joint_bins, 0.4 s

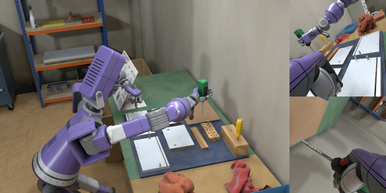R joints 140 9 -120 69 146 16 -116, 764 101 1072, 99 10 -6, -10 99 -3, 0, tips 16 44 120, 22 57 121, 3 48 121, -12 53 119. L joints 23 52 42 128 102 -89 -22, 365 296 951, 10 -25 -96, -64 73 -25, 0, tips 21 -44 80, 18 -45 124, 6 -44 74, -10 -40 66. Torso joints 335. Base. Camera 135 -1438 1999, 14 86 -49, 98 -20 -6

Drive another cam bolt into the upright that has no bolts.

108 126 131 108 118 131 128 0 128 128 128 128 128 128 128 128 128 128 128 128 127 127 128 128 127 128 127 0 128 128 128 128 128 128 128 128 128 128 128 128 130 128 128 128
